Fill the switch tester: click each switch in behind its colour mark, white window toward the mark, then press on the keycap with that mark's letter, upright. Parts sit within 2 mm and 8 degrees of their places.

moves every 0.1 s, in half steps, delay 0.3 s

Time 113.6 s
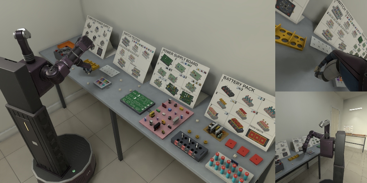C540 R383790668502600501595498532005t513527605i513552605m505537561r492534553l482533548e398703631

R612500421498464500500e622550321
R605502426500466500500e600570306
R592500436500472498500e565570323
R570500449500478498500e534560361
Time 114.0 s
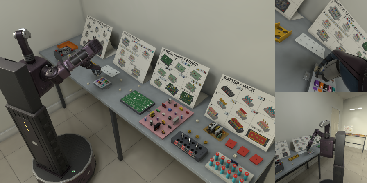C540 R408788652501600501583499556005t513527605i513552605m505537561r492534553l482533548e424702599

R542506472e516542415
R520512489500494500500e505530462
hold
R500504500
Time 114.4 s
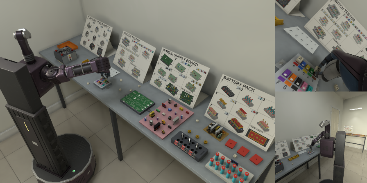C540 R422788642501600501573498568005t513527605i513552605m505537561r492534553l482533548e433713572

hold
hold
hold
R498502500
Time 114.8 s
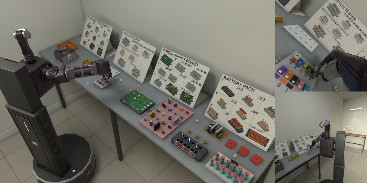C540 R423789641501600501572498569005t513527605i513552605m505537561r492534553l482533548e433715570

R498506500
R498512498e500516498
R498514498e503520492
R498514498e503520492
R498510500e500516500
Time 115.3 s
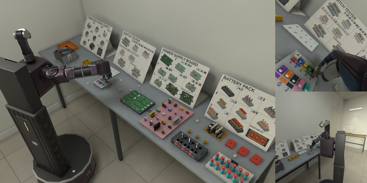C540 R423791641501600501573498569005t513527605i513552605m505537561r492534553l482533548e433716570

R498508500e501512496
R498504500i500498500e501512492
Rt500501500i500499500e501510492
Rt500498500i500501500
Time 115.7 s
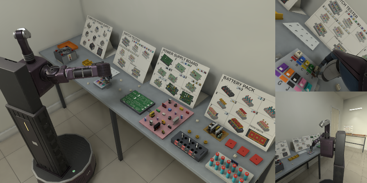C540 R423793641501600501573498569005t513527605i513552605m505537561r492534553l482533548e434719570

Rt500496500i500503499
Rt500495500i500504500
Ri500503500
Ri500501500m500500501r500500501l500500501
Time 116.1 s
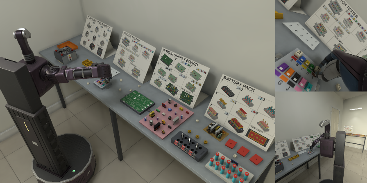C540 R423793641501600501573498569007t512526605i513554605m505537560r492534553l482533548e434721569

hold
R498498502
Ri499501500m500500501r500500501e501508494
R498496502l500499501
R498492500
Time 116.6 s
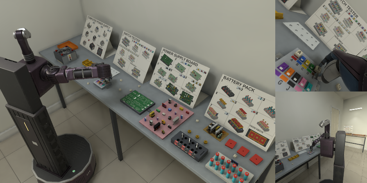C540 R423793641501600501573498569012t512522605i513556605m505536561r492534554l482533549e434721569

R498486500r500499501e499508490
R498482500
R496480497498502502500
R491480495493500507500
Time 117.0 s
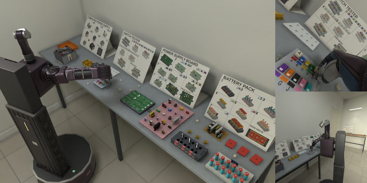C540 R423792641501600501573498569012t512522605i512557605m505536562r492534555l482533550e434722568

R485488490486500514500
R487494490486500516500
R489498492488500512500
R493500495493500507500
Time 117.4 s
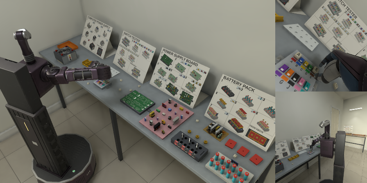C540 R422789640497600497573505569012t512522605i512557605m505536562r492533556l482532550e434721567

hold
hold
hold
R498502502
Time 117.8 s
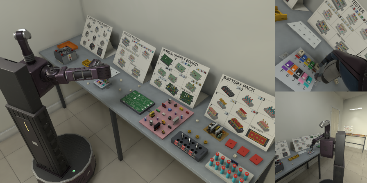C540 R420789638490599491572513568012t512522605i512557605m505536562r492533556l482532550e434720567

R498504502
R498510502
R498514500
R498518500
R498520500
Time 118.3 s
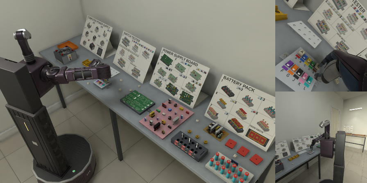C540 R420789639490599491572513568012t512522605i512557605m505536562r492533556l482532550e434720567

R498522498i500501501
R498520498
R497520495
Ri500504502
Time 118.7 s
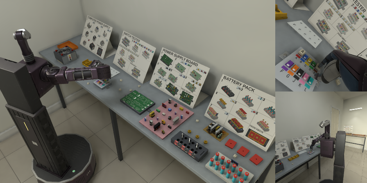C540 R421791639491599493572511568011t512522605i513554604m505536562r492533556l482532550e434721568

Ri500505502
Ri500506502
hold
R495514495t500498500i500509502
R495500495495496503500i499510502
R490490499496486501500i499510501
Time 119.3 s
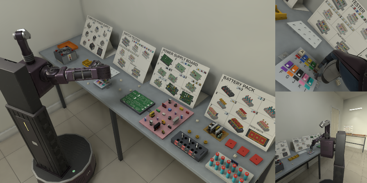C540 R421791639492599493572510568011t512522605i513554605m505536562r492533556l482532550e434722568

R481484503498472500500i499509501
R471482508500456498500i500505500e499488490
R463488507502440498500i500497499e498490488
R456496508504430499500i500494499
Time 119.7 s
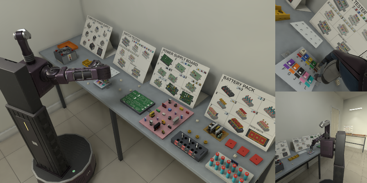C540 R419790639492599491566512574017t512520605i512564606m505536562r492533556l482532550e434721566

R454500508504424499500i500495499
R454498510506424501500e499510490
R454498510506424501500
R454500508506424501500
